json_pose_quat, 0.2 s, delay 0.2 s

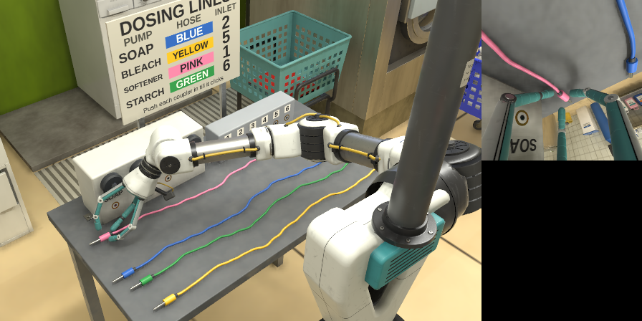R 655 217 24, 14 60 -79, -50 73 46, 36, tips 0 -24 200, 21 12 200, -21 12 200. Base. Camera -304 490 1024, 63 -46 -63, -59 -81 0
{"arm": {"position": [0.655, 0.217, 0.024], "rotation": [0.147, -0.228, 0.918, 0.290], "gripper": 0.036, "thumb": [0.000, -0.024, 0.200], "index": [0.021, 0.012, 0.200], "middle": [-0.021, 0.012, 0.200]}, "base": [0.000, 0.000, 0.000]}

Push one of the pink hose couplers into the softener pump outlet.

{"arm": {"position": [0.657, 0.218, 0.004], "rotation": [0.148, -0.228, 0.918, 0.289], "gripper": 0.000, "thumb": [0.000, -0.002, 0.194], "index": [-0.005, -0.002, 0.191], "middle": [0.004, -0.003, 0.191]}}
